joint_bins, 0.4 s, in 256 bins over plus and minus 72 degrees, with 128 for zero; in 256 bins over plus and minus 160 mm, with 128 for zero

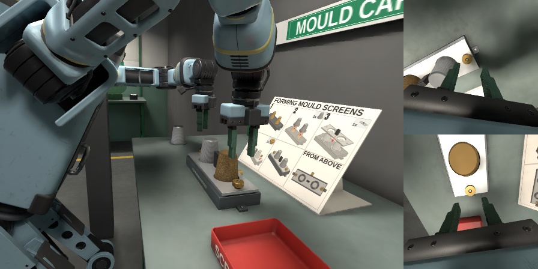R joints -24 138 43 113 112 -64 140, 465 -250 146, 0 0 -100, 100 6 0, 44. L joints 114 24 -82 103 89 -97 -141, 467 67 147, 0 0 -100, 64 77 0, 44. Torso joints 413. Base. Camera 187 -752 318, 31 92 -23, 95 -31 4

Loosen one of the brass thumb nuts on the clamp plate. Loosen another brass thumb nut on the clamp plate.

113 128 129 129 114 135 143 102 119 126 121 126 118 136 125 101 127 128 128 128
